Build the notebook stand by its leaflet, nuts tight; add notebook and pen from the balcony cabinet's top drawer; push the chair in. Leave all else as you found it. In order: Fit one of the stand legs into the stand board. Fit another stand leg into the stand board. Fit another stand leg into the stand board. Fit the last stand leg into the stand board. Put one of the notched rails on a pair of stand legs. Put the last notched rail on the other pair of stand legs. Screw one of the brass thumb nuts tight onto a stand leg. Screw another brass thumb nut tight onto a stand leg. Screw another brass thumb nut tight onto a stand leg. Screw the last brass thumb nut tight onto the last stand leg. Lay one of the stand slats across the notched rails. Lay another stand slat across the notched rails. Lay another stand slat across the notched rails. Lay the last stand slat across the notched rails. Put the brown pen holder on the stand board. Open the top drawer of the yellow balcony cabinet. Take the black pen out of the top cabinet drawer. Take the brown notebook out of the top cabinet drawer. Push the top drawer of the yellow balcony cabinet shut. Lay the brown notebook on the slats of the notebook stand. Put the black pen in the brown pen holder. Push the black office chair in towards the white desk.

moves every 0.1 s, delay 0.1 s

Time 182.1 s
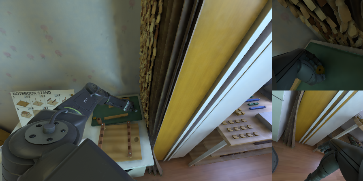C545 R578720230497600491531510595081t513490603i518589604m503590605r489590602l476588586e571617164 L489696389499600500475500403017t512477604i520446606m505448605r492466554l482467549e449593334 E535545

Lt501489497i499507498m500504498l501500498
Lm500505498r500500498
Lr500500498l500500498
Lt502489497r500500498l500500498
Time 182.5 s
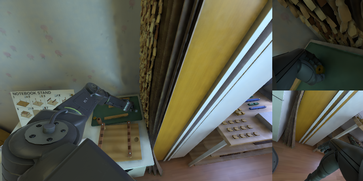C545 R578720230497600491531510595081t513490603i518589604m503590605r489590602l476588586e571617164 L489696389499600500475500403017t512476604i520446605m505448605r492466552l483467547e449593334 E535545

Lr500500498
Lt502488497i499508498r500500498l500500498
Lr500500498l500499498
R500495499e500495501 L500494499m500505498e503494501
R500487499e500487501 L500486499t502487496i499508497r500499499e503485501
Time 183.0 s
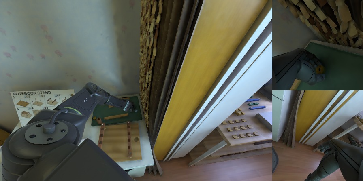C545 R578720230497600491531510595081t513490603i518589604m503590605r489590602l476588586e571617164 L489696389499600500475500403017t512476604i520446606m505448605r492466549l482467544e449593334 E535545

R500477499e500478500 L500476499l500499499e502476501
R500469499e501471498 L500469499m499506498r499499499e499470502
R499466499e502469498 L499466499t502486496i498509498r499499499e497468502
R499467499e502469498 L499466499e498468501
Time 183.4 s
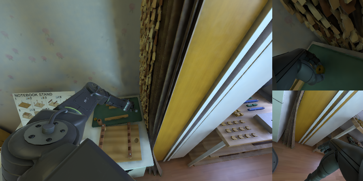C545 R578719230497600491531510595081t513490603i518589604m503590605r489590602l476588586e570617164 L490695389500600500475500403016t512476604i520446605m505448605r492466548l482465543e449593335 E535545

R499472500e500472501 L499471499r500499499e501472500
R500481500e498479504 L500480499t502485496i499510497r500499499e504480498
Le505489498
R500496499
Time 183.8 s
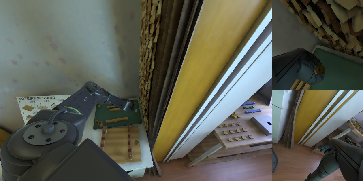C545 R578719230497600491531510595081t513490603i518589604m503590605r489590602l476588586e571617164 L489695389500600500475500403016t512476604i520446606m505449605r491464547l482465543e449592335 E535545

L500498499
hold
hold
L500485499
L499474495500498499500
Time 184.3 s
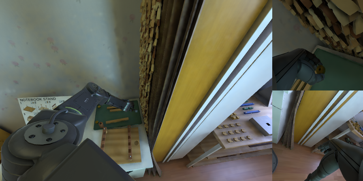C545 R578720230497600491531510595081t513490603i518589604m503590605r489590602l476588586e570617164 L489696389499600500475500403016t512476604i521446606m505449605r491464547l482465543e449593334 E535545

L497471479500494500500
L495476460500490500500
L494487440500485500500e471491496
L493495428500482500500e478500494
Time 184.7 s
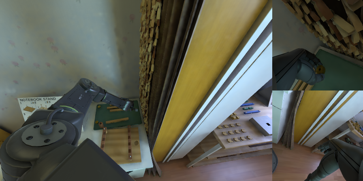C545 R578720230497600491531510595081t513490603i518589604m503590605r489590602l476588586e570617164 L489689384500600500480500402016t512476604i521446606m505449605r491464547l482465543e442588335 E535545

L493501424500481500500e485507492
L493504426500482500500e491511492
L493504436500484500500
L494503449499488500500
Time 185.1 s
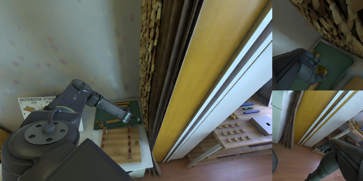C545 R578720230497600491531510595081t513490603i518589604m503590605r489590602l476588586e570617164 L487688363500600501499501400016t512476604i521446606m505449605r491464547l482465543e436588334 E535545

L496502467499492500500
hold
hold
hold
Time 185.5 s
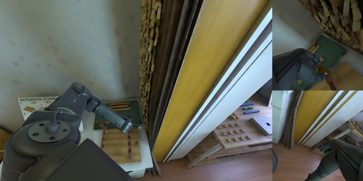C545 R578720231497600491531510595081t513490603i518589604m503590605r489590602l476588586e570617164 L486689350500600500510500400016t512476604i521446606m505449605r491464547l482465543e435591332 E535545

hold
hold
L500501499501501497500t503485495i498510496m500504498
L499503499502501495500
L499505499502501495500
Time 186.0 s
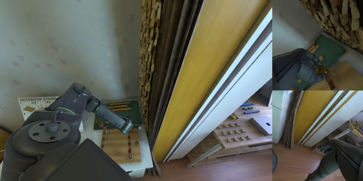C545 R578720230497600491531510595081t513490603i518589604m503590605r489590602l476588586e570617164 L486689349500600500510500400016t512476604i521446606m505449605r491464547l482465543e435591332 E535545

L499507499502501496500
L500509499
L500510498
hold
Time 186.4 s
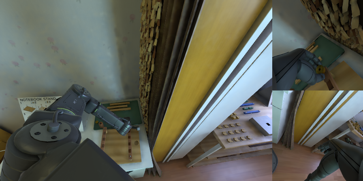C545 R578720230497600491531510595081t513490603i518589604m503590605r489590602l476588586e570617164 L486691349505600502509501400016t512476604i520446605m505449605r491464547l482465543e435593331 E535545

hold
hold
hold
L500501499500511500500
L500501500500523500500
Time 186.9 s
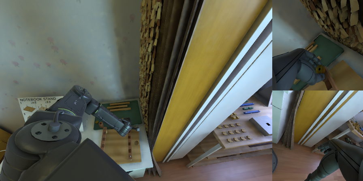C545 R578720230497600491531510595081t513490603i518589604m503590605r489590602l476588586e570617164 L486693350505600502509502400016t513475604i520445605m505448605r491464547l482465543e435594330 E535545

L500500500500535500500t503487496i498512496e488486502
L499500500500542500500
L500500500500545500500
L500500500499545500500
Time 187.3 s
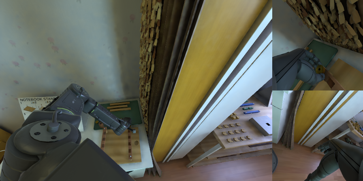C545 R578720231497600491531510595081t513490603i518589604m503590605r489590602l476588586e571618164 L486693350506600501479502402016t513476604i520446605m505449604r491464547l482465543e432591331 E535545

L500500500499543500500
L500500499500541500500e492492500
L500500499500537500500
L500500499500533500500
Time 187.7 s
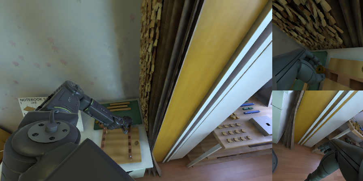C545 R578720230497600491531510595081t513490603i518589604m503590605r489590602l476588586e571618164 L486693350505600498437501422016t513476604i520446605m505449604r491464547l482465543e428587331 E535545

L500500499500528500500
L500500498500524500500
L500500498500521500500
L500500498500519500500
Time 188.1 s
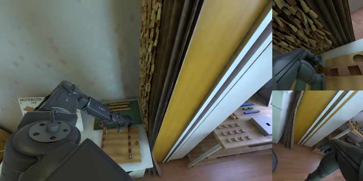C545 R578720230497600491531510595081t513490603i518589604m503590605r489590602l476588586e570618164 L486693350504600496415501447016t513476604i520446605m505449604r491464547l482465543e426587330 E535545

L500500498500518500500
L500500498500519500500
L499500498500522500500
L500500498500527500500t502486496m501503500
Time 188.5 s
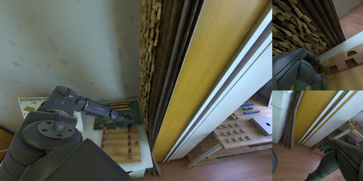C545 R578720230497600491531510595081t513490603i518589604m503590605r489590602l476588586e570618164 L487693350503600495406501466016t513476604i520446605m505449604r491464547l482465543e423591325 E535545

L500500498500537500500
L500500498500549500500
L501501498500559499500
L501501498499564499500m500505498
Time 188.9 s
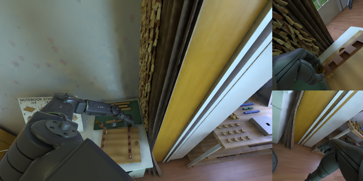C545 R578720230497600491531510595081t513490603i518589604m503590605r489590602l476588586e570618164 L486693350500600495400500502016t512475604i520446605m505448605r491464547l482465543e424597323 E535545

L501500498499565499500
L501500498499564500500
L500500498499563500500
L500500497500562501500
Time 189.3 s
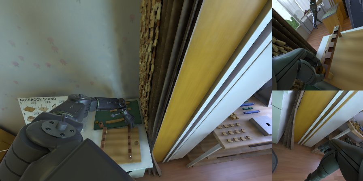C545 R578720230497600491531510595081t513490603i518589604m503590605r489590602l476588586e570618164 L487693350498600495424501565016t511476604i520446605m505448605r491464547l482465543e437601326 E535545

L500500497500560501500t505486496e555499511
L500500497500556501500e551494511
L500500498500552501500e546490510
L499500499500548500500e540488509
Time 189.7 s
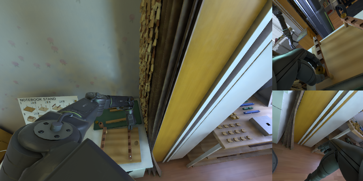C545 R578720230497600491531510595081t513490603i518589604m503590605r489590602l476588586e570618164 L487693349495600498479501598016t511477604i520448605m505449605r491464547l482465543e453602330 E535545

L499500499500544500500
L499500499500537500500e528489506
L499500499500526500500t504483495i498509497m500502499
hold
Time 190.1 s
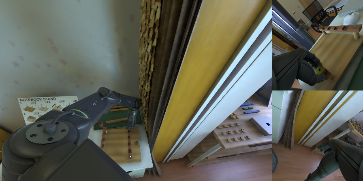C545 R578720230497600491531510595081t513490603i518589604m503590605r489590602l476588586e570617164 L487693349494600500528501596016t513477604i520447605m505449605r491464547l482465543e464598333 E535545

hold
hold
hold
Lt502485495
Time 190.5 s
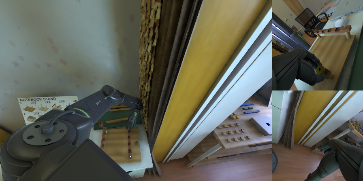C545 R578720230497600491531510595081t513490603i518589604m503590605r489590602l476588586e570617164 L487693349494600501539501592016t514476604i520446605m505449605r491464547l482465543e466596333 E535545

Lt501488497i499508498
L498500499500498500500t500496499i500503499m500501500
L498500499500494500500t500501500i500499500m500499500
L498500500500485500500t500501500i500499500m500498500
L499500500500473500500t501502500i500498500m500498500
L499500500500455500500t501502500i500497500m500497500
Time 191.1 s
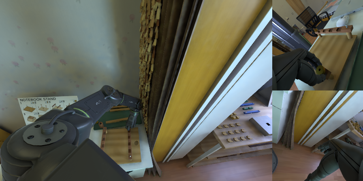C545 R578720230497600491531510595081t513490603i518589604m503590605r489590602l476588586e570617164 L487693349494600501534501594020t513479604i520445605m505448605r491464547l482465543e466597333 E535545

L499500499500440500500t501505500i500494500m500493500r500501501l500500501
L499500500500429500500t500505500m500492500r500502503l501502502
L499499500500423499500t499504500r500501505l500501504
L499498501500421499500t499501500l500501503
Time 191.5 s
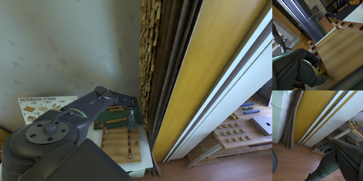C545 R578720230497600491531510595081t513490603i518589604m503590605r489590602l476588586e570617164 L487694349494600498481501598029t514483604i520440605m505441605r492465548l482466543e457597333 E535545

L499498501500420499500t499499500r500500502e434485493
L499498501500420499500r500500502l500500503
L499498500500420499500
L498498500500422499500r500500502
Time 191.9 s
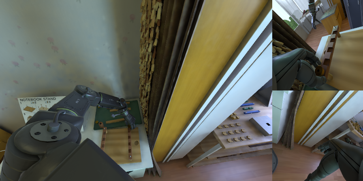C545 R578720230497600491531510595081t513490603i518589604m503590605r489590602l476588586e570617164 L487694349497600495414500551032t513484604i520439605m505439605r492466552l482467547e438594331 E535545

L498497499501423498500r500500502
L498497499501426499500l501500501
L498498499501428499500
L498498499501430499500r500500501
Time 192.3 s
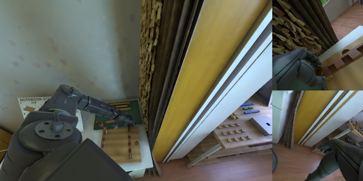C545 R578720230497600491531510595081t513490603i518589604m503590605r489590602l476588586e571617164 L487693349502600495404501471032t513483604i520439605m505439605r492466554l482467549e425590327 E535545

L498499498501430500500
L498499498501430500500e507522490
L498499497500429500500
L499499497500428500500
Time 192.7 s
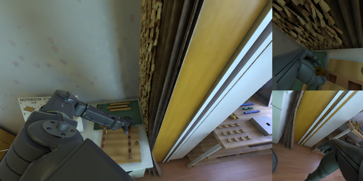C545 R578720230497600491531510595081t513490603i518589604m503590605r489590602l476588586e571617164 L487693350505600498450501414032t513483604i520439605m505439605r492466555l482467550e423595323 E535545

L500499497501429501500
L500499497501438501500e530529494
L500500496501450501500
L500500497500468501500
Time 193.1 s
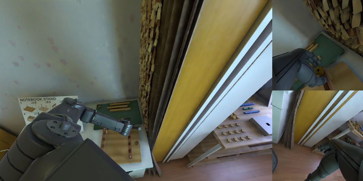C545 R578720231497600491531510595081t513490603i518589604m503590605r489590602l476588586e570618164 L487693350506600502522501402032t513483604i520439605m505439605r492466555l482467550e430604321 E535545

hold
L499499498500493501500
L499499499
hold
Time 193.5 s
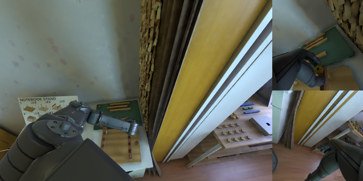C545 R578720231497600491531510595081t513490603i518589604m503590605r489590602l476588586e570617164 L487693349504600504548501412032t513483604i520439605m505439605r492466555l482467550e434607320 E535545

hold
L499499501498501502500t500497500i500502500m500502500
L498499502496502504500t500492500i500508500m500508500
L498499502496503504500t500498500i500501500m500501500
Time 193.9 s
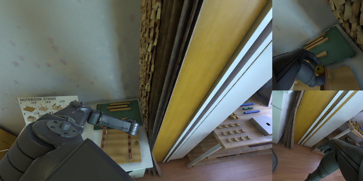C545 R578720231497600491531510595081t513490603i518589604m503590605r489590602l476588586e570617164 L487693349503600503548501412030t513482604i520440605m505440605r492466555l482467550e435607320 E535545

L499499502498504503500t501492498i500503499m500503499r500500499
L499499500499504501500t500497500i500503500m500503500r500501500
L499499500500506500500t500502500
L499499500500514500500m500503501r500500501
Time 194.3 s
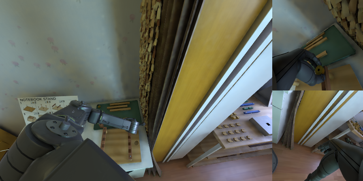C545 R578720231497600491531510595081t513490603i518589604m503590605r489590602l476588586e570617164 L486693350500600500544500410021t513478604i520445605m505444605r492466555l482467550e435607321 E535545

L499499500500525500500t500497500i499500500m500499500
L500499499500537500500t501489498i499503499m500502499r500499499l500500499
L500499499500546500500t501483496i499506498m499505498r500500497l500500498e478478506
L499499499500552500500t501482494i499508497m499507497
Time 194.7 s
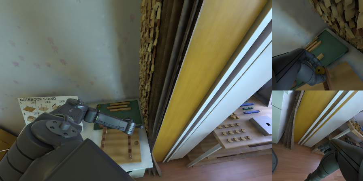C545 R578720230497600491531510595081t513490603i518589604m503590605r489590602l476588586e570617164 L487693350500600500519500402019t513477604i519446605m505446605r492466555l482467549e431604322 E535545

L498499500500555500500t500483495i499509498m500508497l500500498
L498499500500556500500i499508498r500500498l500500498
L498499500500556500500t499483495r500500498
L498499499500556500500r500500498l501499498e490478507
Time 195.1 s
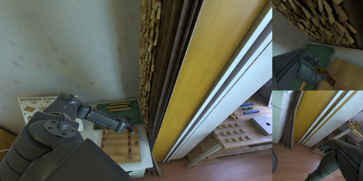C545 R578720231497600491531510595081t513490603i518589604m503590605r489590602l476588586e570617164 L487693350499600500462500408017t514476604i519447605m505447604r492466552l482467547e425597323 E535545

L498499500499556500500r500500498
L498499500499556500500
L498499500499555500500t498483494r500500498l500500498
L498499500500554499500
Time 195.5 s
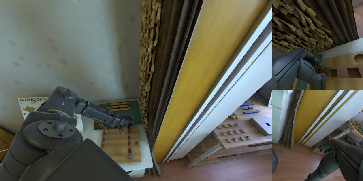C545 R578720230497600491531510595081t513490603i518589604m503590605r489590602l476588586e570618164 L487693350499600500416499446017t514476604i519447605m506447605r492466550l483466545e423591326 E535545

L498499500500553499500
L498499500500554500500r500499499l500499499
L499499500499556501500
L499499501499559501500
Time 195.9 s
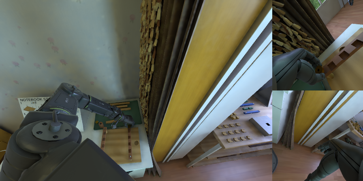C545 R578720231497600491531510595081t513490603i518589604m503590605r489590602l476588586e570618164 L487693350500600501400500501017t514476604i519447605m506446605r492466548l482465543e427589329 E535545

L499499501500562501500
L499499501500565501500t498484495r499499499
L499499500500567501500
L499499500500569501500
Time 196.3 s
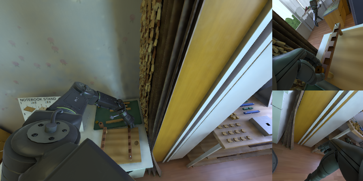C545 R578720230497600491531510595081t513490603i518589604m503590605r489590602l476588586e570618164 L487693350500600501422500562017t513476604i519447605m506446605r492465548l482465543e438591333 E535545

L499499500500569501500
L500499500500571501500
L500499500500570501500
L500499501500562501500
